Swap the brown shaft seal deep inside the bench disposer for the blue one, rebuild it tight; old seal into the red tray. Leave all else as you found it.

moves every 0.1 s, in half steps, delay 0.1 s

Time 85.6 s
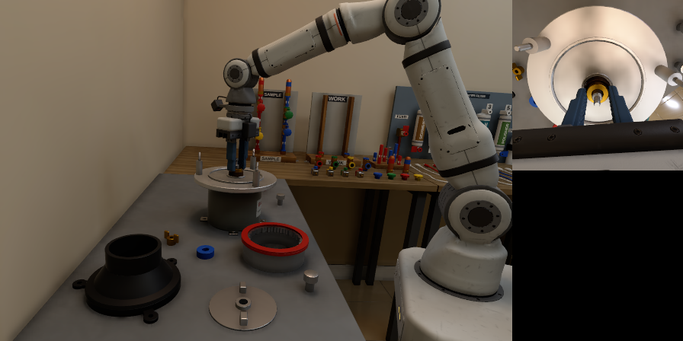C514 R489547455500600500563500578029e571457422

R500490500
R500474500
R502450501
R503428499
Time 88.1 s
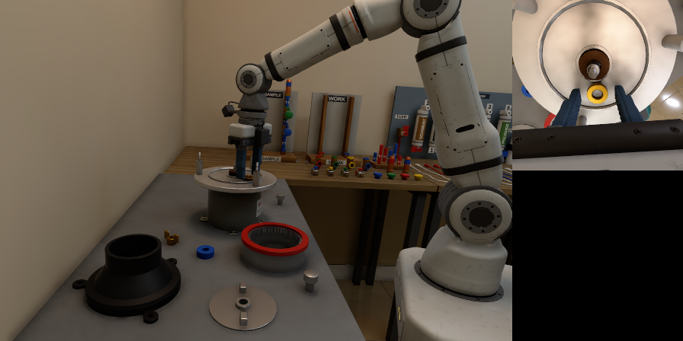C514 R497549449500600500563500578047e577454419

R466502528
R470504526
R483504515
R494504505
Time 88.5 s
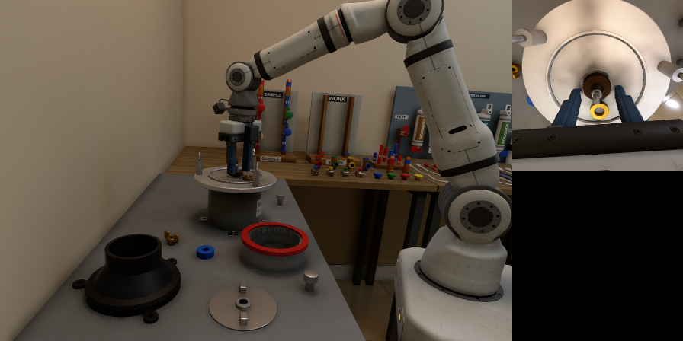C514 R490549455500600500563500578047e570457423

hold
hold
hold
R501500498500500500460
R501500498500500500460
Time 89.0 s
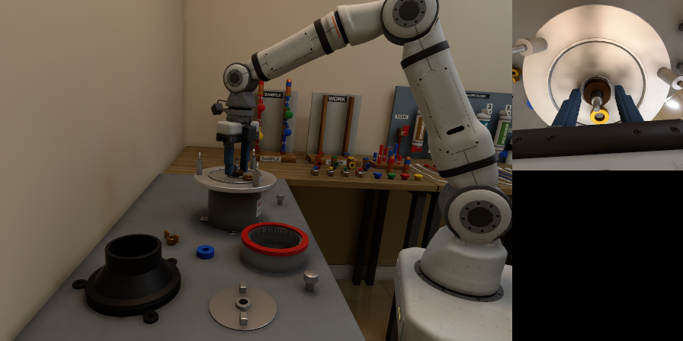C514 R490549455500600500563500578047e570457423

R500498500500500500460
R500498500500500500462
hold
hold
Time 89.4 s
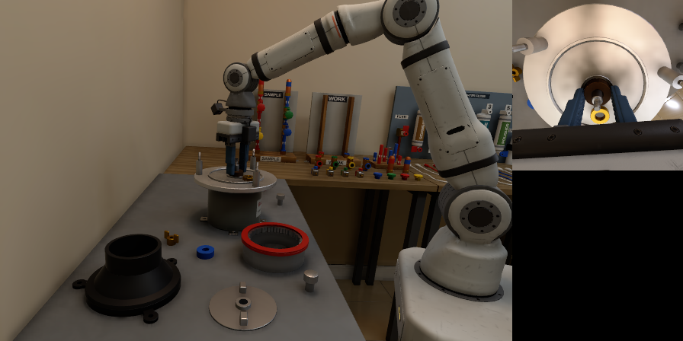C514 R490549455500600500563500578036e570457423

R500490500
R500474500
R500448500
R499422502
R501412513500502500500
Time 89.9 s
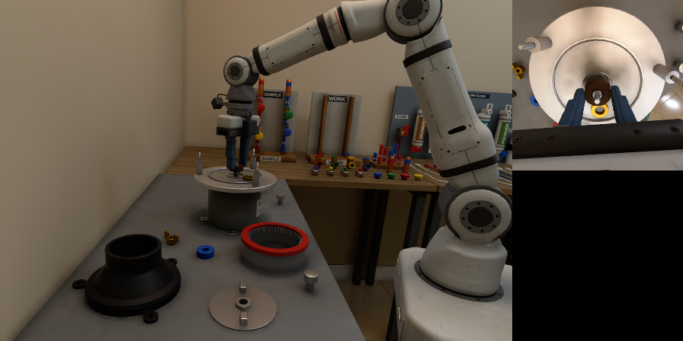C514 R489542455500600500563500578036e573456421

R505422532500504500500
R507452561499508497500
R511490594499514497500
R513524616500518500500
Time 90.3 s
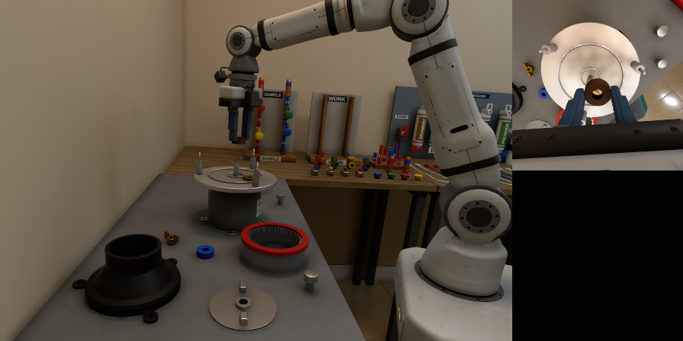C514 R490528462500600500566500576036e574456423

R514542621502520501500
R513554616502522501500
R513562613500522500500
R513566613502522501500
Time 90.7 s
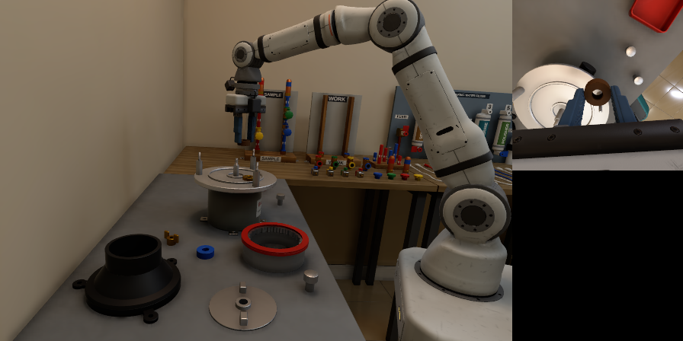C514 R493536486500600500576500565036e568461435

R515568609503522499500
R515572607503522499500
R512574607500522500500
R511574604500520500500
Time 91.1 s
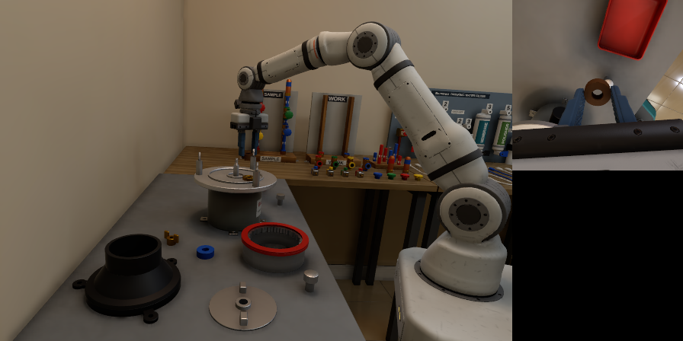C514 R496552513501600500587500550036e561474454

R513572598502516501500
R510562582502512501500
R507544561
R504526534
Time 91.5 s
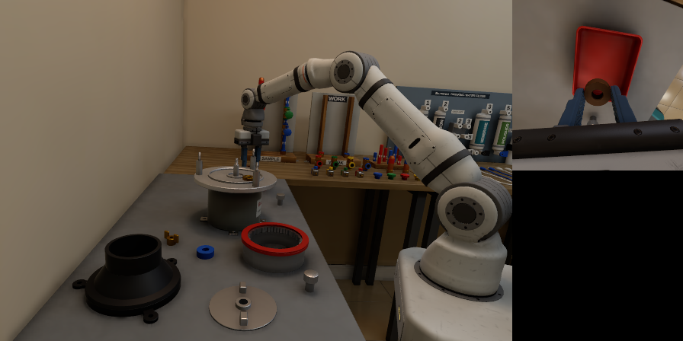C514 R499567532500600499592500540036e558487466

R503510514
hold
hold
hold
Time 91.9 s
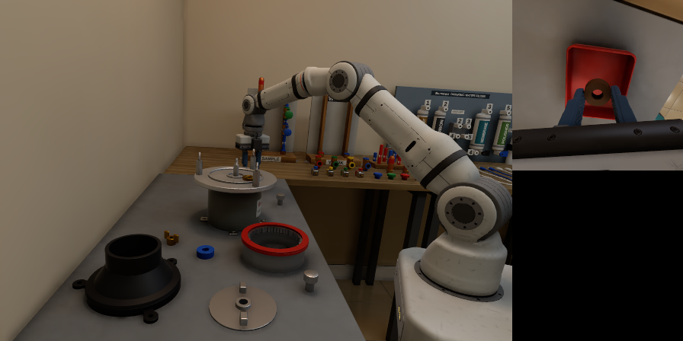C514 R499569535500600500591500540036e558489467

R500512500
R500526500
R500538500
R501538498
R501532498
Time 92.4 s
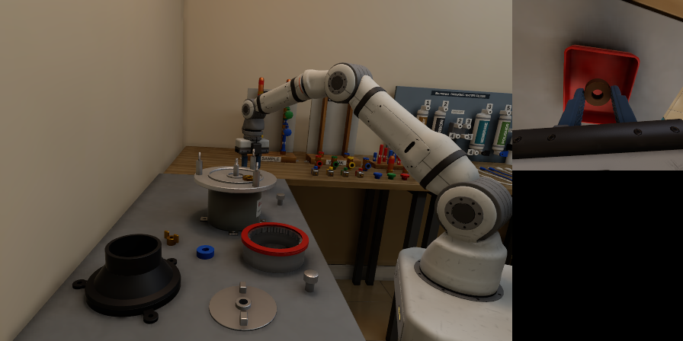C514 R499574536500600500591500540036e557490468

R500524500
R500516500
R500512500
hold
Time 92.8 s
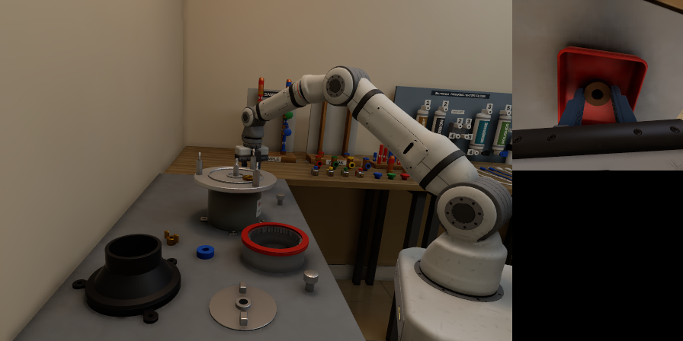C514 R499579535500600500591500540036e557492469

hold
R500504500500502500511
hold
R501502498
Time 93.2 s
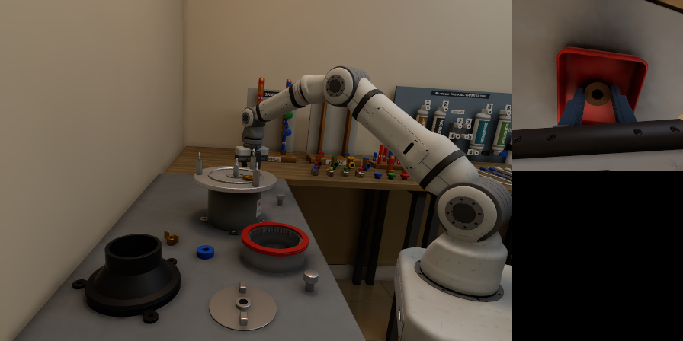C514 R499580536500600500592500540036e557492469

R501498498
R500478500
R500456500
R499430497
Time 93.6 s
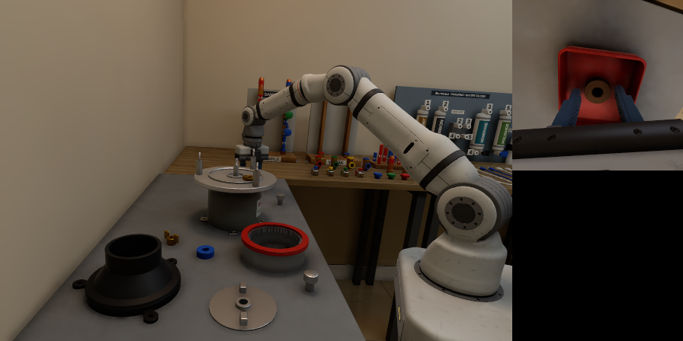C514 R499577535500600500592500540047e557491469

R497408486500498500500
R492398458500496500500
R488398429500494500500
R485408405500492500500
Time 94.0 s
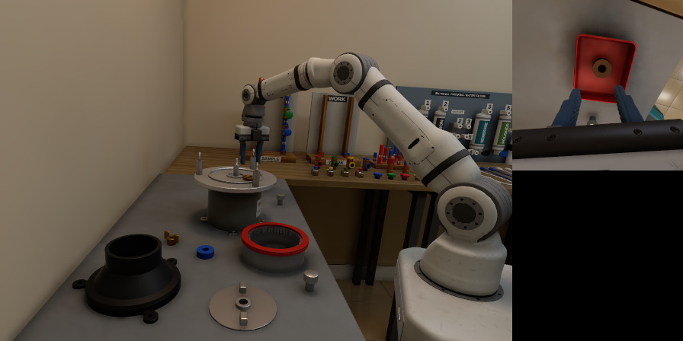C514 R497555527500600500591500542047e560480460

R482422391498490499500
R481436383498488499500
R478444379500486500500
R479452374500486500500
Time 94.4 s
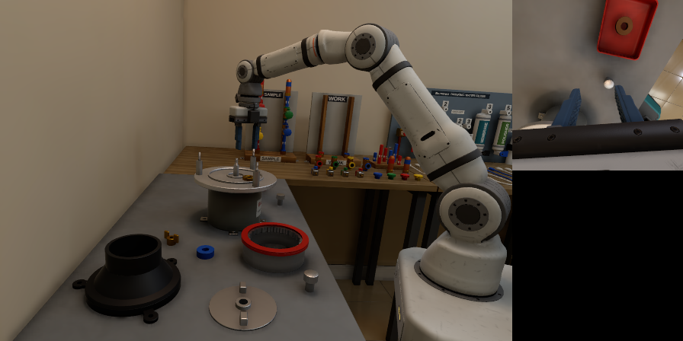C514 R494542506500600500587500549047e563470448

R479458374498486499500
R478466372498488499500
R477472371500488500500
R478480369500486500500
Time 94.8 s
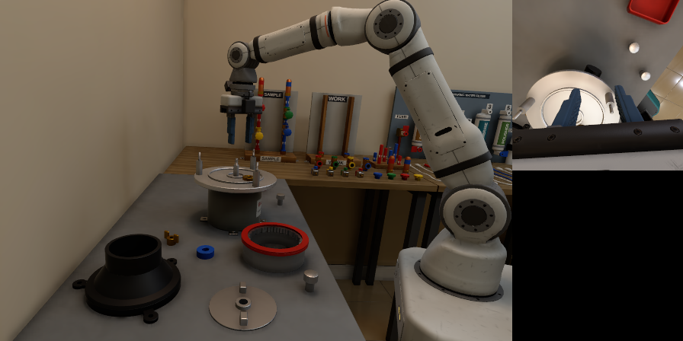C514 R489534479500600501582499557047e567461433

R478488369498486499500
R476496368497488501500
R476506368499488502500
R478518369500486500500
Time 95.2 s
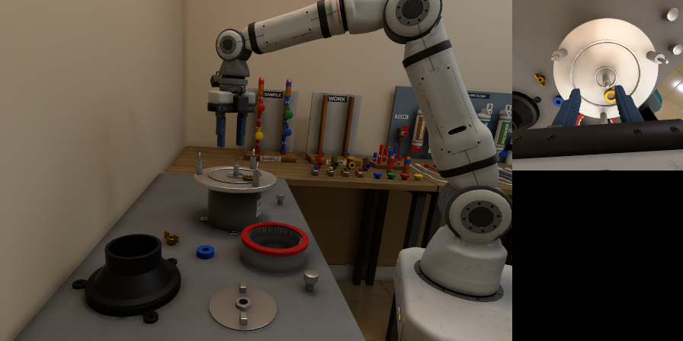C514 R484532450500600501576500565047e570457421

R478532372498486499500
R478550379497486501500
R482568388497488501500
R485588405500488500500
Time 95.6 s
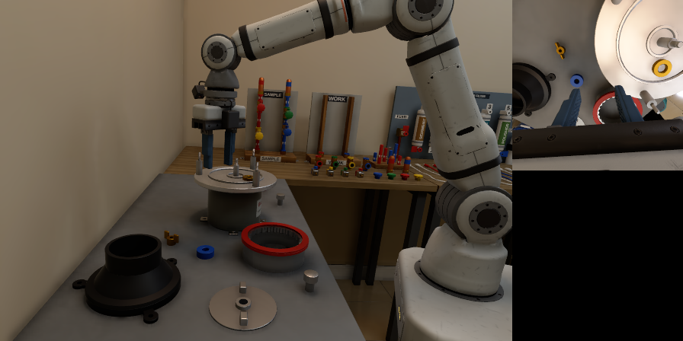C514 R480542421500600500569500573047e568457411

R487604423500488500500
R492614448
R497612469497496501500
R499592487
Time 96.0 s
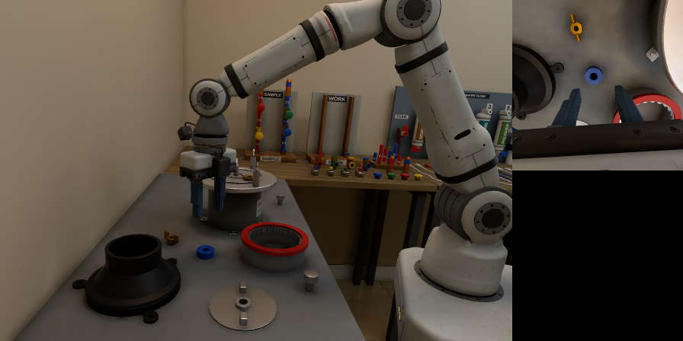C514 R478566408501600500564499577047e558462407

R499566494
R501534498
R500510500
hold
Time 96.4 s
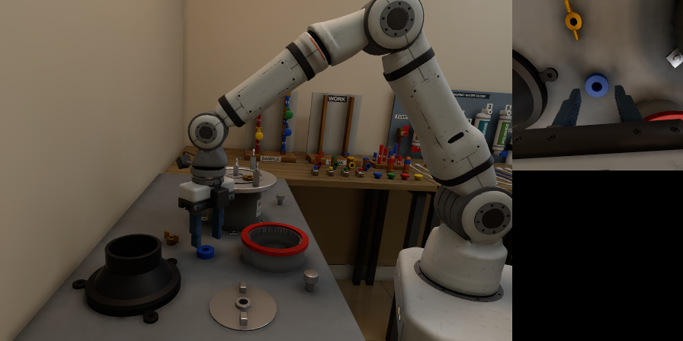C514 R477575408500600500564500577047e554465407

hold
R498510499
R498522499
R498526499
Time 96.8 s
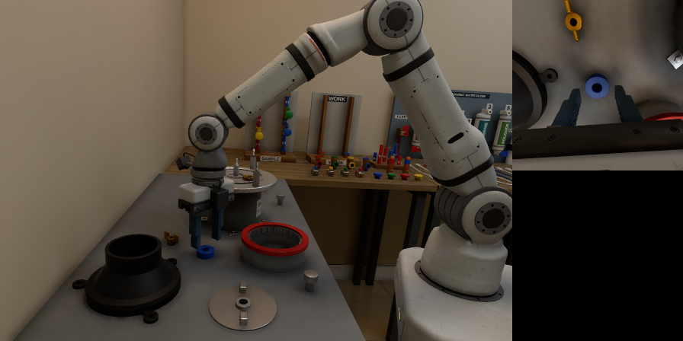C514 R477576408500600500564500577047e554465407

R500522500
R500512500502498501500
hold
R500500500500500500500
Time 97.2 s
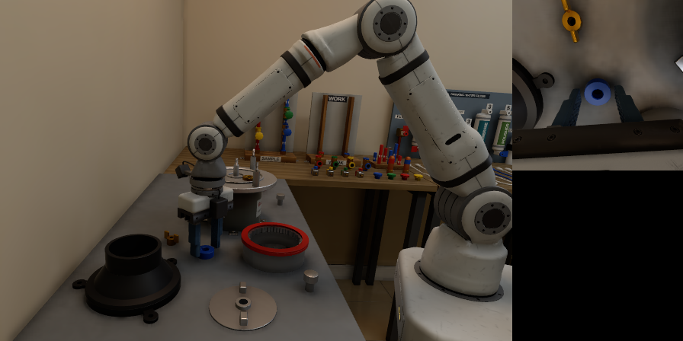C514 R477580408500600500563500577047e552467406

hold
R502498501500500500460
R500498500500500500460
R500500500500500500460
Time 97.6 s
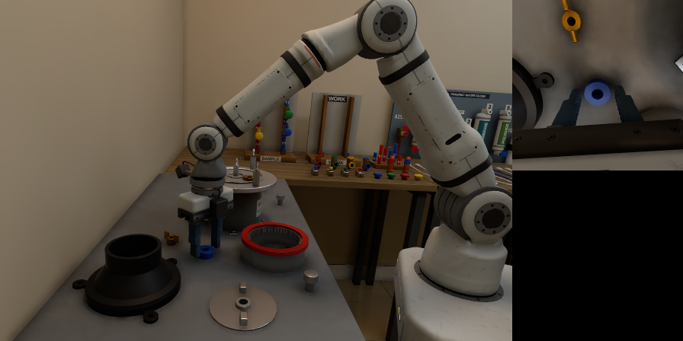C514 R477580408500600500563500577044e552466406

R500500500500500500460
hold
hold
R500498500
R500482500
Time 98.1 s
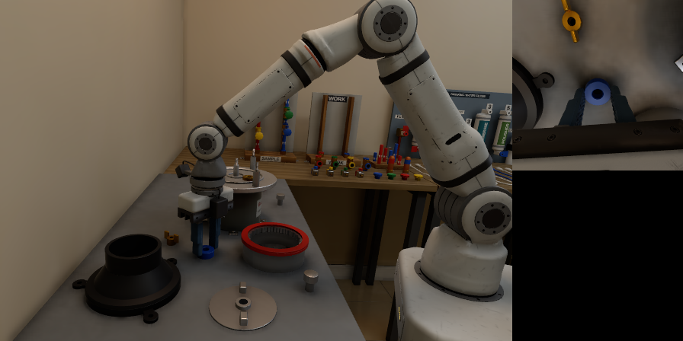C514 R477580408500600500563500577035e552466406

R500460500
R502428504
R503404509
R505386525
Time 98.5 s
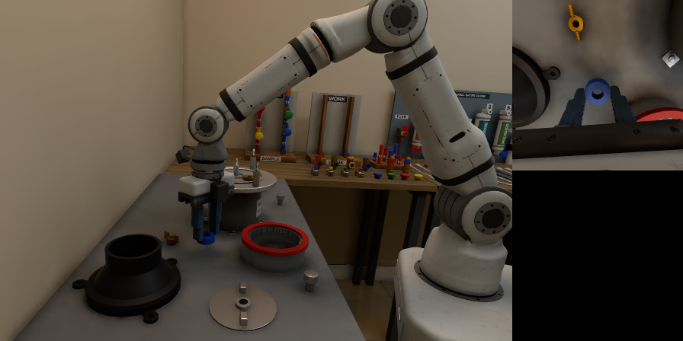C514 R477569408500600500563500577035e556464407

R510380543
R517388567
R524404586
R527426603
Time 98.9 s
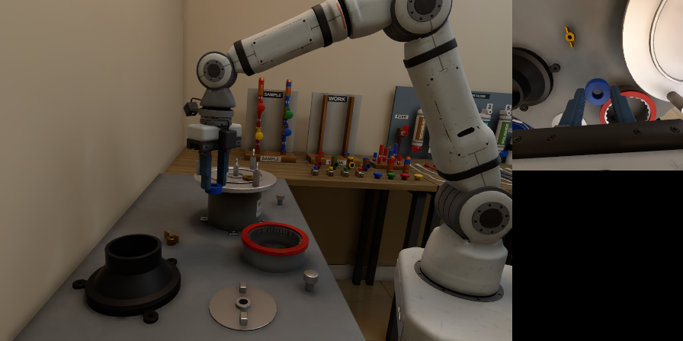C514 R480545419500600500563500577035e567458409

R531446615
R532468621
R531484615
R525496592
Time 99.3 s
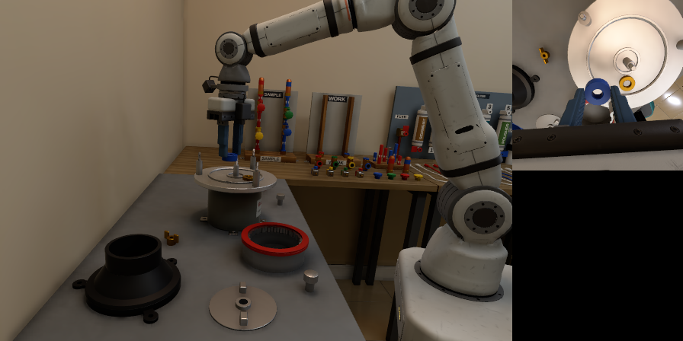C514 R487535444500600500563500577035e573455416

R518502563
R507502532
hold
hold
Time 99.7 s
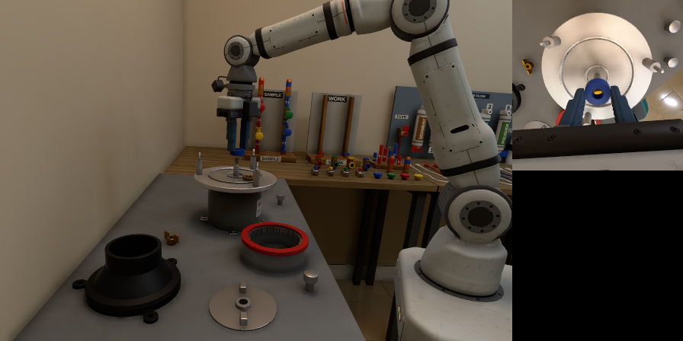C514 R490535455500600500563500577035e573456421

hold
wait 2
R500502500
hold
hold
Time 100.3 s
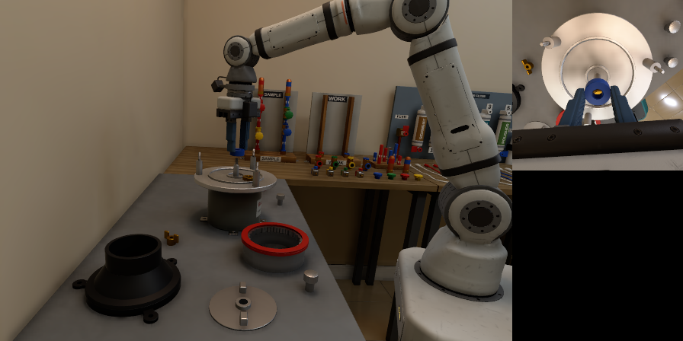C514 R489535455500600500563500577035e573456421

hold
R500504500
R500510500
R501518498
R501524498
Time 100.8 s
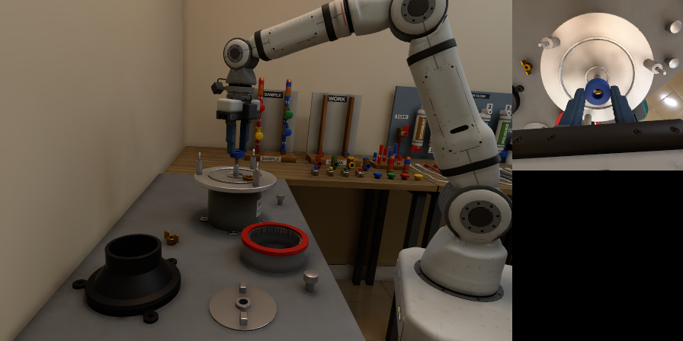C514 R489536455500600500563500577035e573456421

R500528500
R500528500
R502528501
R500526500
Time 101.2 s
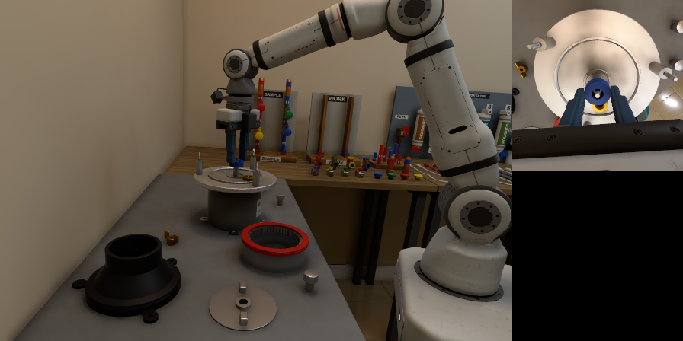C514 R489543455500600500563500577035e572456422

R500528500
R500528500
R500522500
R500512500
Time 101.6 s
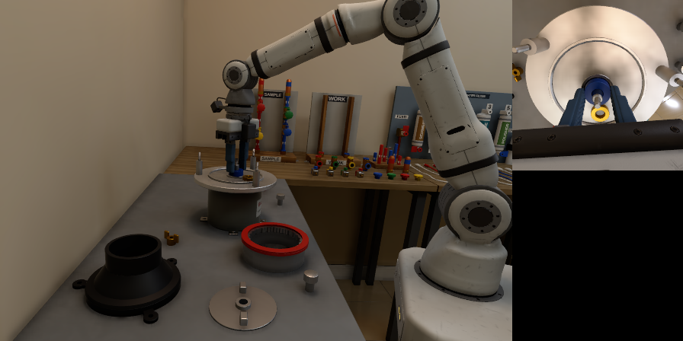C514 R489548455500600500563500577035e570457422

R500506500
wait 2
R500506500500500500512
hold
R500504500
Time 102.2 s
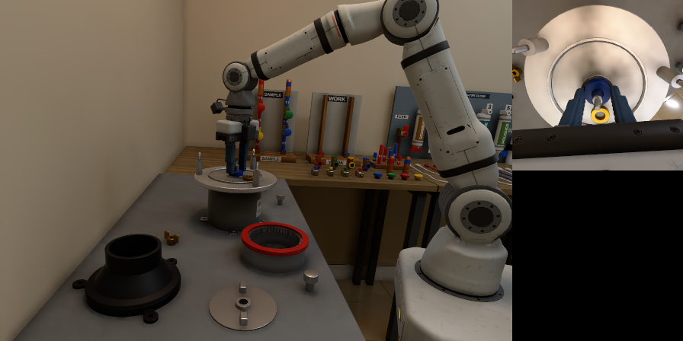C514 R489549455500600500563500577035e570457423

R501500498
R505492496
R510490492
R520492485
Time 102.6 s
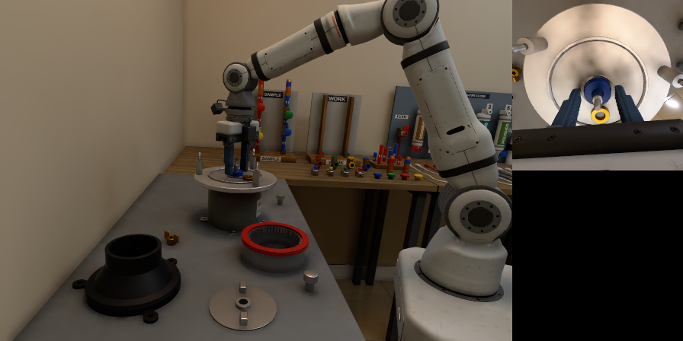C514 R490549455500600500563500577047e571457422

R530496477
R532504474
R529510476
R517512485
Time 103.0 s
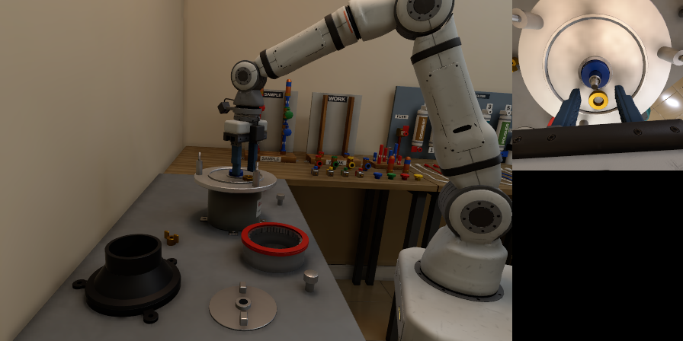C514 R495548451500600500563500577047e575455420

R506512495
R500508500
hold
hold
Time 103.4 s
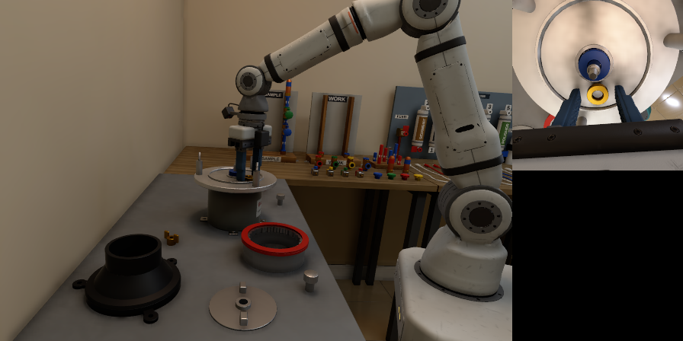C514 R497551449500600500563500577047e576454419

R501500498500500500460
R501500498500500500460
R503498499500500500460
R503496499500500500460
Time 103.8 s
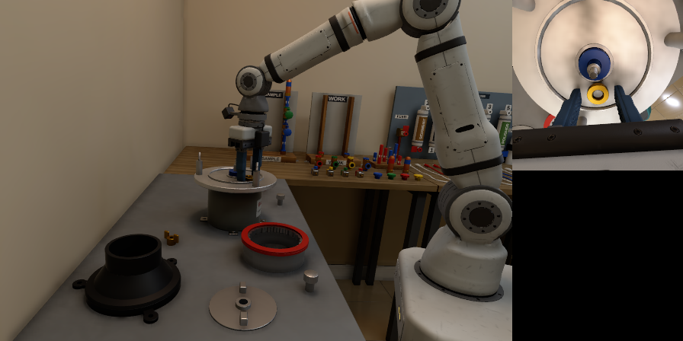C514 R498551448500600500563500577041e577454419

R500480500500500500464
R500460500
R495430504
R489414509
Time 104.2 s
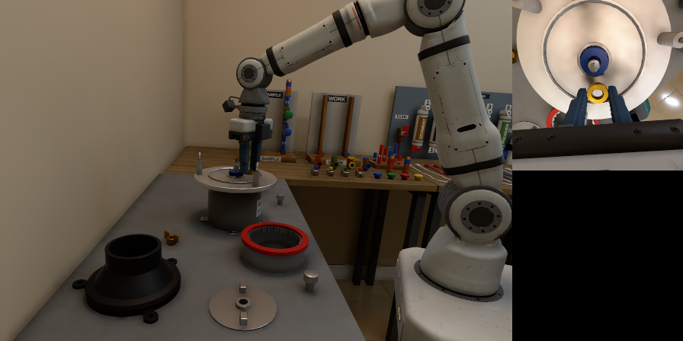C514 R497542449500600500563500577029e579453418

R474428521
R463460530
R464502528
R477528520
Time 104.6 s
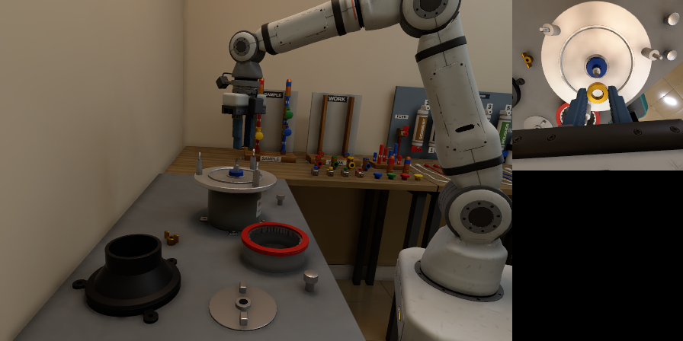C514 R492532453500600500563500577029e577454419

R489524509
hold
R500500500
hold
hold
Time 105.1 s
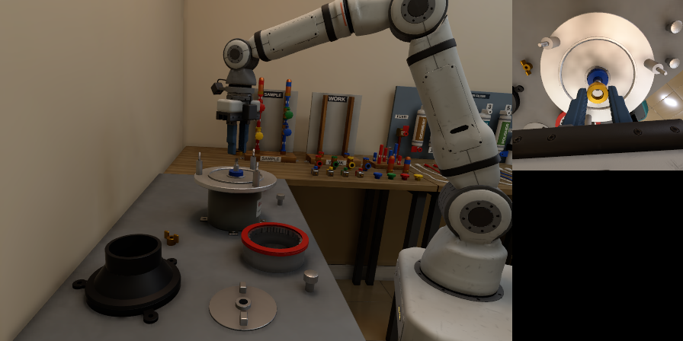C514 R489536455500600500563500577029e573456421

R500506500
R500510500
R500518500
R502524501
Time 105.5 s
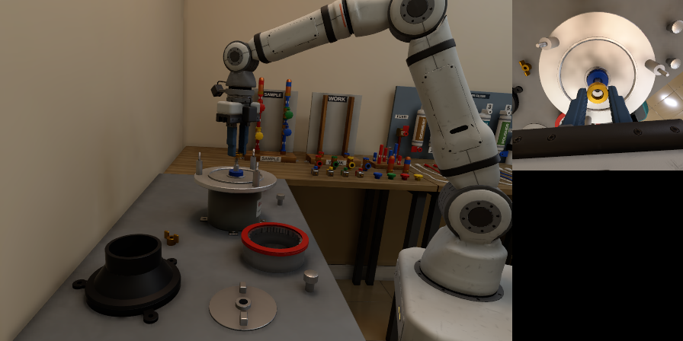C514 R489538455500600500563500577029e573456421

R502528501
R500528500
R500526500
R501526498
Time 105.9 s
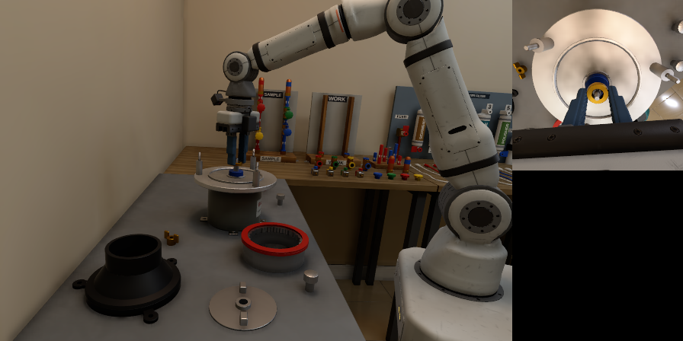C514 R489544455500600500563500577029e571457422

R500522500
R500514500
hold
hold
